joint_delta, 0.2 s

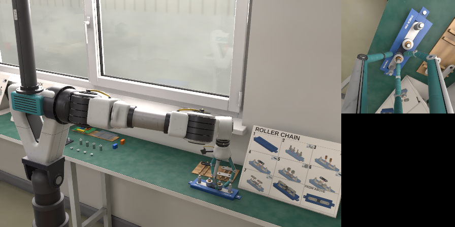R joints 76 79 -95 98 84 -70 24, 477 -560 38, 0 1 -100, 100 -8 0, 38, tips 0 -25 199, 22 12 199, -22 13 199. Torso joints 360. Base. Camera -847 -948 893, 84 41 -35, 44 -90 1

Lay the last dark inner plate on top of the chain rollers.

R511507510509504480500511t500494500i505503500m495503500
